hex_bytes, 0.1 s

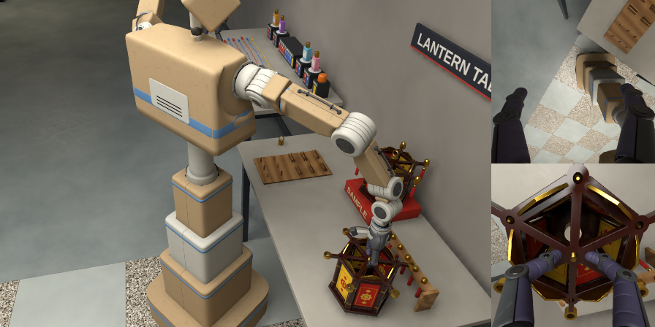R 431 1039 831, 0 100 1, 14 -1 99, 29, tips 0 -23 145, 0 23 146. L -128 686 1670, 0 100 0, 75 0 -67, 126, tips 0 75 146, 0 -74 147. Base. Camera 1231, 1 62 79, 100 -2 0

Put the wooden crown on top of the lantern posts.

805802821800800800E28800800800800800800800800800800800800000800800800800800800800800800
